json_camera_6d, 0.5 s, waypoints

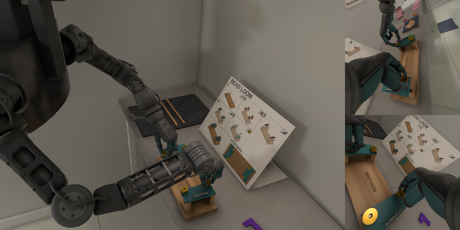R 124 234 1026, -1 83 55, 61 -44 66, 19, tips 14 29 124, 24 63 126, 6 62 125, -10 41 60. L -29 145 1154, -1 82 57, -79 -36 50, 18, tips 15 -28 125, 25 -61 126, 6 -62 125, -10 -40 61. Base. Camera 866, 0 -83 -56
{"right": {"position": [0.124, 0.234, 1.026], "rotation": [-0.791, -0.342, 0.507, 0.611, -0.436, 0.661], "gripper": 0.019, "thumb": [0.014, 0.029, 0.124], "index": [0.024, 0.063, 0.126], "middle": [0.006, 0.062, 0.125], "ring": [-0.010, 0.041, 0.060]}, "left": {"position": [-0.029, 0.145, 1.154], "rotation": [-0.612, 0.448, -0.652, -0.791, -0.358, 0.496], "gripper": 0.018, "thumb": [0.015, -0.028, 0.125], "index": [0.025, -0.061, 0.126], "middle": [0.006, -0.062, 0.125], "ring": [-0.010, -0.040, 0.061]}, "base": [0.000, 0.000, 0.000]}

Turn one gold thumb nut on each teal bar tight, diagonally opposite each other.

{"right": {"position": [0.122, 0.232, 1.028], "rotation": [0.037, -0.561, 0.827, 0.999, 0.021, -0.030], "gripper": 0.003, "thumb": [0.017, 0.043, 0.121], "index": [0.023, 0.056, 0.123], "middle": [0.006, 0.055, 0.123], "ring": [-0.010, 0.042, 0.056]}, "left": {"position": [-0.029, 0.147, 1.155], "rotation": [-0.999, -0.035, 0.027, 0.042, -0.573, 0.818], "gripper": 0.003, "thumb": [0.016, -0.044, 0.120], "index": [0.022, -0.052, 0.123], "middle": [0.006, -0.056, 0.123], "ring": [-0.010, -0.041, 0.056]}, "base": [0.000, 0.000, 0.000]}
